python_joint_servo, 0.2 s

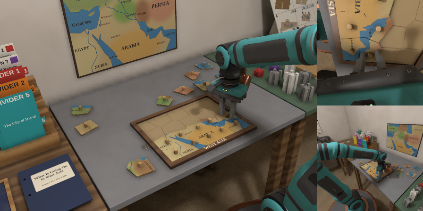R joints -19 -21 137 0 64 65, 386 110 31, 0 0 -100, 72 69 0, 28. Camera -534 419 702, 83 -6 -55, -11 -99 -6
arm.servo_j([-0.326, -0.369, 2.386, 0.002, 1.125, 1.134])
arm.gripper.move(0.028)

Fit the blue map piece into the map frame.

arm.servo_j([-0.312, -0.359, 2.335, 0.003, 1.167, 1.156])
